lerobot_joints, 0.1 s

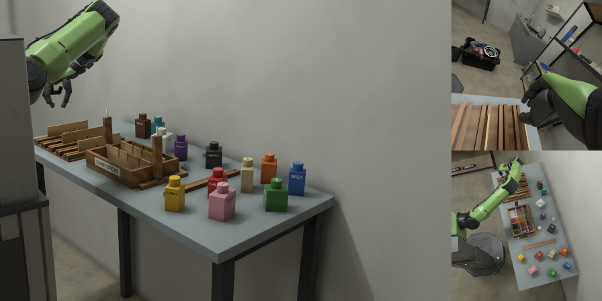R joints -37 125 78 60 77, 496 -404 154, 5 8 -100, 40 91 9, 21, tips 15 29 124, 23 65 126, 6 65 125, -10 40 66. Torso joints 640. Base. Camera -1171 188 557, 73 -60 -32, -63 -78 4
{"j1.pos": -36.8, "j2.pos": 125.0, "j3.pos": 78.0, "j4.pos": 60.0, "j5.pos": 77.0, "grip.pos": 21, "thumb_x.pos": 15.0, "thumb_y.pos": 29.2, "thumb_z.pos": 124.4, "index_x.pos": 23.4, "index_y.pos": 64.7, "index_z.pos": 125.7, "middle_x.pos": 6.2, "middle_y.pos": 64.8, "middle_z.pos": 125.0, "ring_x.pos": -10.2, "ring_y.pos": 40.2, "ring_z.pos": 66.1, "t1.pos": 640.2, "forward.pos": 0.0, "left.pos": 0.0, "turn_left.pos": 0.0}

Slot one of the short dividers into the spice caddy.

{"j1.pos": -36.7, "j2.pos": 124.9, "j3.pos": 78.1, "j4.pos": 59.5, "j5.pos": 77.6, "grip.pos": 21, "thumb_x.pos": 15.1, "thumb_y.pos": 29.1, "thumb_z.pos": 124.4, "index_x.pos": 23.4, "index_y.pos": 64.7, "index_z.pos": 125.7, "middle_x.pos": 6.2, "middle_y.pos": 64.4, "middle_z.pos": 125.0, "ring_x.pos": -10.2, "ring_y.pos": 40.7, "ring_z.pos": 65.9, "t1.pos": 640.2, "forward.pos": 0.1, "left.pos": 0.0, "turn_left.pos": 0.0}
